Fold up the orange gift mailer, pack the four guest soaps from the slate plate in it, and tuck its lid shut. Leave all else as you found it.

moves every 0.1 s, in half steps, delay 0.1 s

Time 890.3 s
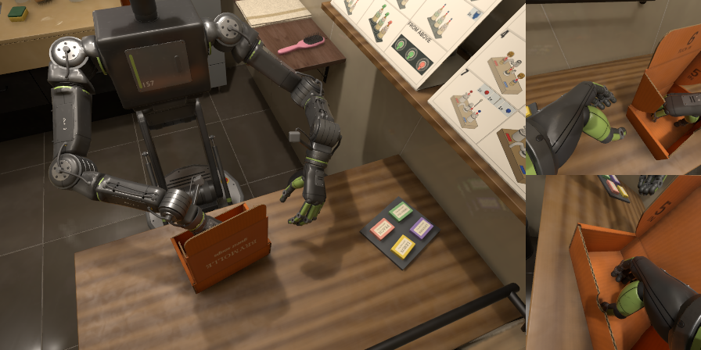C554 R475726351499600500597501475055t515513624i521586625m504580625r487583622l473585610e380677377 L523692363448583482468501595055t515488625i521418625m504418625r487418622l472415609e541679466

L491510584504508468500t500502500
L488510567504506477500m500499500
L491504532502502488500
hold
hold
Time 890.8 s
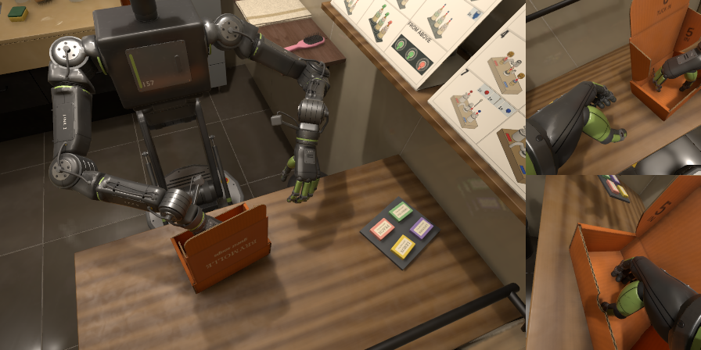C554 R475726351499600500597501475056t515513624i521586625m504580625r487583622l473585610e380677377 L523695380468594487474504596059t515491624i521416625m504416625r487415622l472413609e546675481

hold
hold
R490516497
R489506489t500498500i500497500r500501500l500501500
R491496484t500496500i500499500m500505500r500503500l500503500
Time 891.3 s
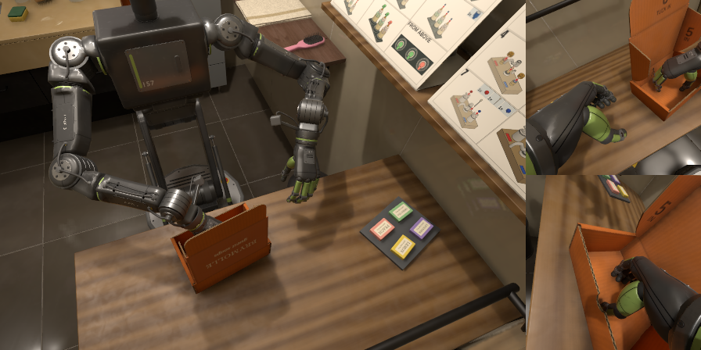C554 R475726351499600500597501475056t515512624i521586625m504580625r487583622l473585610e380677377 L523695380468594487474504596059t515491624i521416625m504416625r487415622l472413609e546675480

R494488479502500506500t500495500i499501500m500505500r500504500l500504500
R502486473502498504500m499505500
R508486467
R514490464m500501500l500501500
R515490462
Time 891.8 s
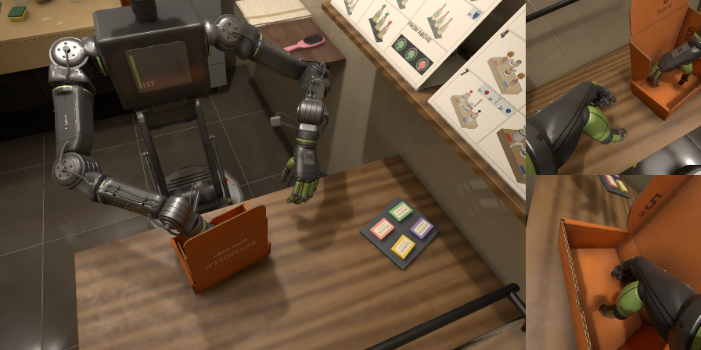C554 R476724344495600501597505476064t515508624i521586625m504586625r487586622l473588609e384673376 L523695379468594488474504596059t515491624i521416625m504416625r487415622l472413609e546675480

R515492462l499500500
R512494461
R512492461l500501500
R511488468l500501500
R493466499499502498500
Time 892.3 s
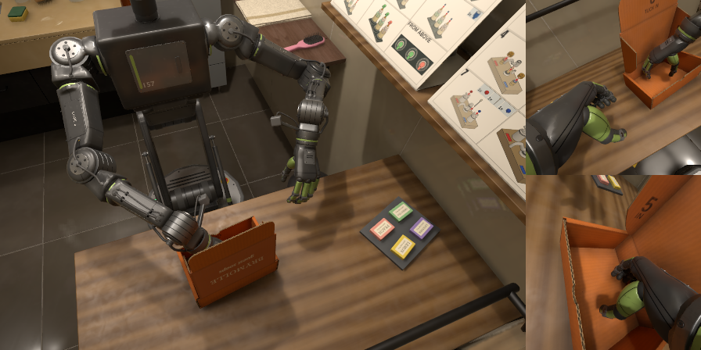C554 R480722333495600501597505476064t515507624i521586625m504587625r488586622l472589609e395669377 L523695379468594488474504596059t515491624i521416625m504416625r487415622l472413609e546675481

R472440531499504498500
R457422543502512495500e415490476
R454416542504522490500
R445428535507526491500
R434448529508526493500
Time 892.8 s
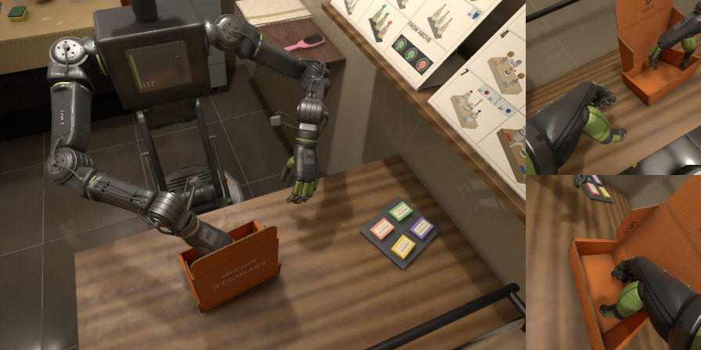C554 R474707338499600502595501468064t515507624i521586625m504587625r488586622l473589609e381666372 L523695379468594487474504596059t515491624i521416625m504416625r487415622l472413609e546675481

R418466516509526494500
R403476500509524496500
R397482486510520494500
R400484476511518491500
R402486471509516490500e418494520
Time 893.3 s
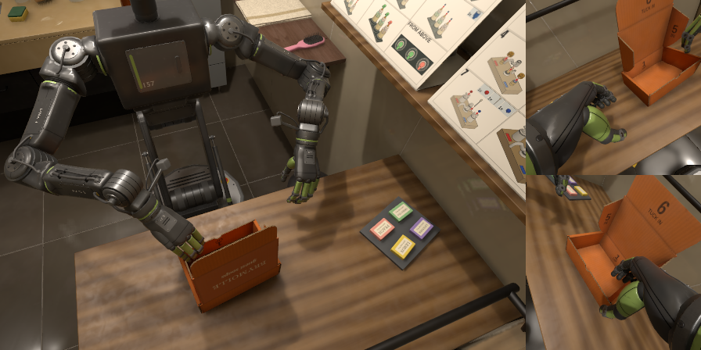C554 R452698341507599509585499447064t515507624i521586625m504587625r488586622l472589609e357666373 L523695380468594487474504596059t515491624i521416625m504416625r487415622l472413609e546675481

R403486468508516488500i500499500m500499500l500499500e419490524
R402486471506516489500
R401484475506516489500t500502500i500498500m500498500r500498500l500499500
R402482481504516490500t500506500i500498500m500499500l500499500
R401482484504516490500t500503500i500497500m500498500r500498500l500498500
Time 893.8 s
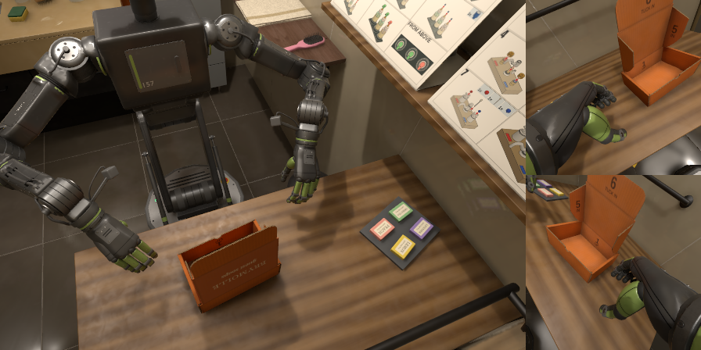C554 R426694333519597514575495434063t515508624i521585625m504586625r488586622l473588609e335664381 L523695379468594488474504596059t515491624i521416625m504416625r487415622l472413609e546675481

R402480486502516488500t500503500m500499500r500497500l500497500
R400478489500516489500t500502500i500497500m500498500l500499500
R400478493500516489500t500501500i500499500m500500501r500496500l500496500
R403478496500516489500t500505500i500497500m500498500
R435484498499512492500t499500500i500499500m499500500
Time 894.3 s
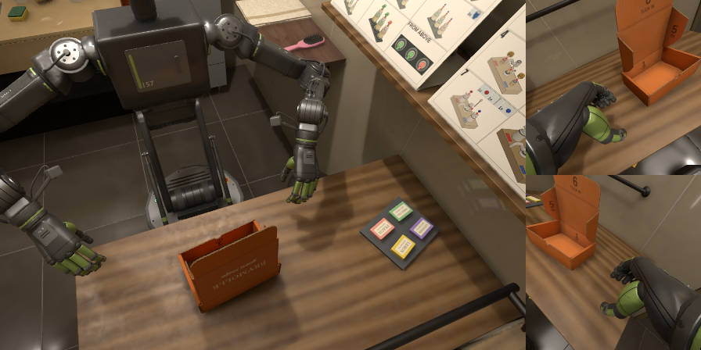C554 R400689329531594512563488423055t515512624i521582625m504584625r488582622l473584609e316659394 L523695379468594488474504596059t515491624i521416625m504416625r487415622l472413609e546675481

R474492500t500505500i500497500m500498500
Rt500501500i500499500m500499500
Rt500506500i500497500m500498500
Rt500498500i501500500m500497500
hold
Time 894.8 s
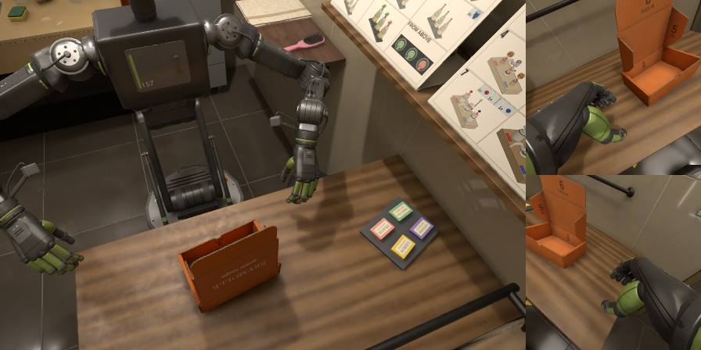C554 R392687328535593510559486420049t515517624i521579625m504582625r488580622l473581609e310656399 L523695379468594488474504596059t515491624i521416625m504416625r487415622l472413609e546675480

Ri500501500
hold
Li500499500
Lt500504501i500494501m500497501r500504499
Lt500511501i501488501m501491501r500520492l502513501
Lt500517499i502482499m502484500r502540472l505537490
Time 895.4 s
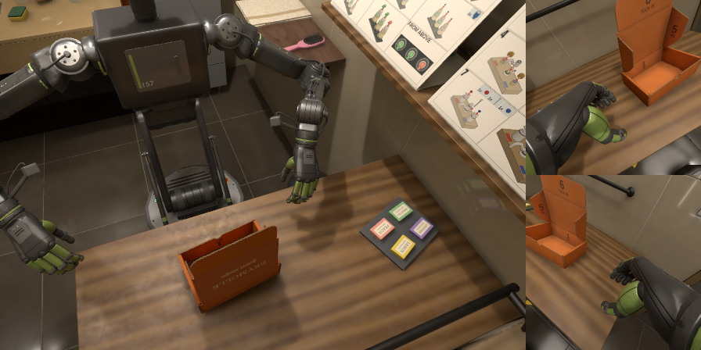C554 R392687328535593510559486420050t515514624i521579625m504579625r488580622l473581609e310656399 L523695379468594488474504596062t515492625i521414626m504415626r487416621l472413609e546675480

Lt500517498i502485498m502482499r502537455l507546467
Lr503521456l504530454
Ll502510466
hold
hold
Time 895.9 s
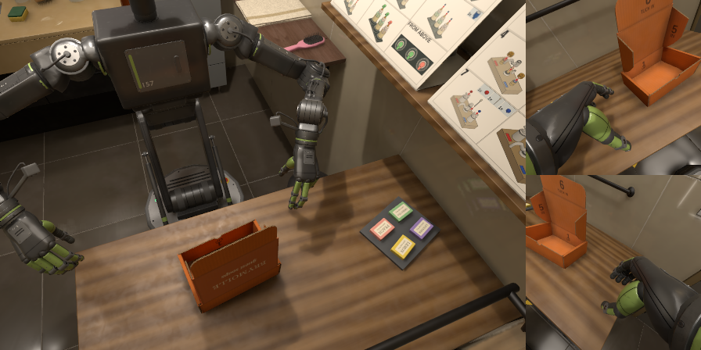C554 R392687328535593510559486420050t515514624i521579625m504579625r488580622l473581609e310656399 L523695379468594488474504596096t515512623i524394624m506395625r490460569l478462566e546675480

Lr500500498l501500498
Lr500500499 B505505498
Ll500500498 B515516494
Ll500500498 B525527489
B532535487
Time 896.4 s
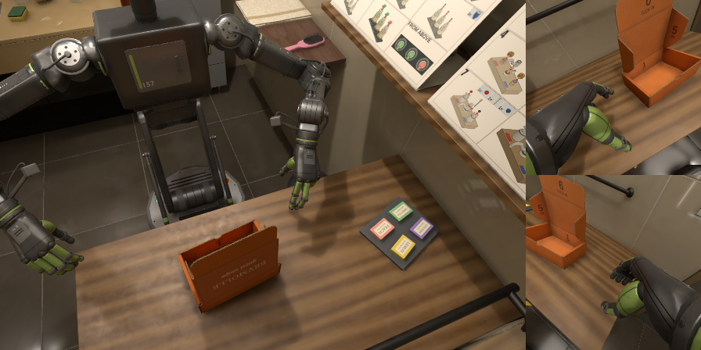C554 R392687328536593509558485420050t515514624i521579625m504579625r488580622l473581609e313656398 L524694378469594487475504597096t515512623i524394624m506394625r490460566l479462562e549675478

B533536486
Ll500499499 B529531488
B519520492
B507508497
hold
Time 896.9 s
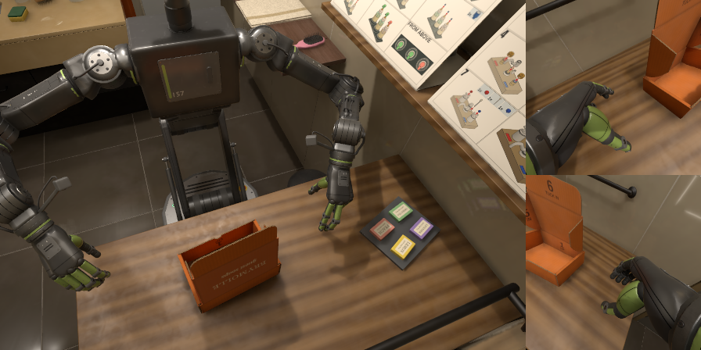C554 R410687319535593508555487417050t515514624i521579625m504579625r488580622l473581609e331656395 L544696363467594490479503598096t515512623i524394624m506394625r490460566l479461560e570675464

hold
hold
hold
hold
hold
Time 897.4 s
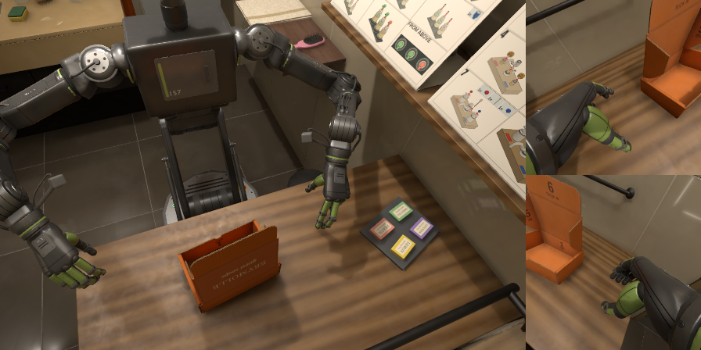C554 R407687320536593508554486417050t515514624i521579625m504579625r488580622l473581609e330656395 L541695364468594489479504598096t515512623i524394624m506394625r490460566l479461560e570675464

hold
hold
hold
hold
hold
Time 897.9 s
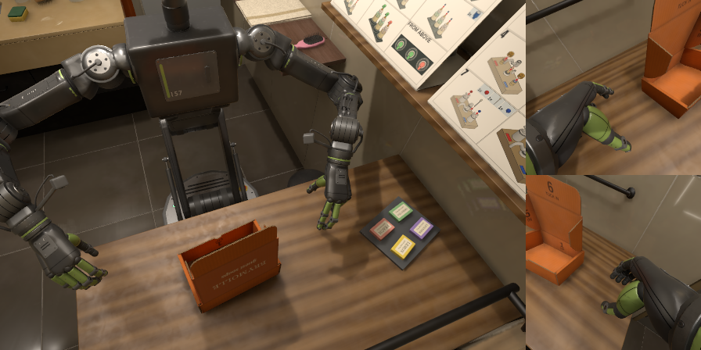C554 R408687320536593508554486417050t515514624i521579625m504579625r488580622l473581609e331656395 L542695364468594489479504598096t515512623i524394624m506394625r490460566l479461560e570675464

hold
hold
L527506504502492495500t500497501i500503501m500502500
L559514506504484490500t500494502i500505501m500505500
L572520507504482488500m500505500
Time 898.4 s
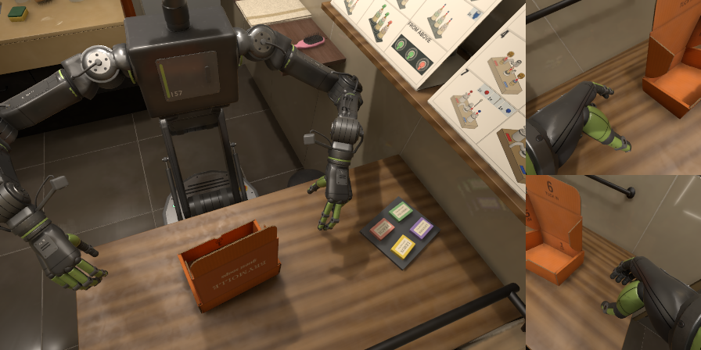C554 R408687320536593508554486417050t515514624i521579625m504579625r488580622l473581609e331656395 L544695364469595489477504597096t515512623i524395625m506395625r490460566l479461560e570674464

L569518506504482488500t500494501i500501500m500501500
L569518506506480487500t500490502i500502501m500502501r500500498l500500498
L569518506506480489500t500497500i500505500m500505500r500499500l501500500
L567518505506482489500t500499499i500505500r500500501
L567520505508482488500t500501499i500508499m500504500r500500501l500500501
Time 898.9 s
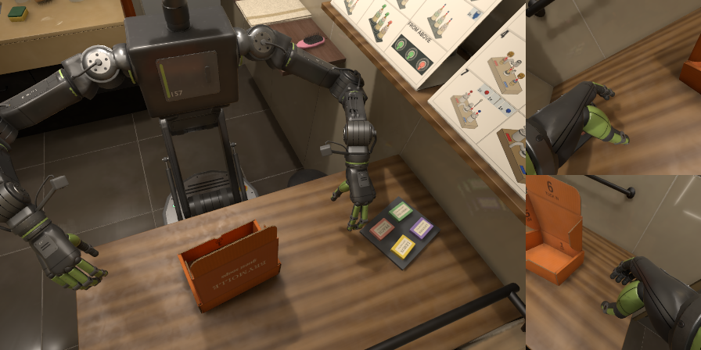C554 R408687320536593508554486417050t515514624i521579625m504579625r488580622l473581609e331656395 L564701366482598490460502592085t515501626i523401626m506401626r490460565l479461559e571672467

L569518505508482488500t500498499i500503499m500505500
L569518505508480488500t500496500i500504500m500505500
L569518506508480488500t500496500i500504500m500505500
L567518505506482489500t500495500i500506500m501505500
L569518505508482488500i500505500m501505500
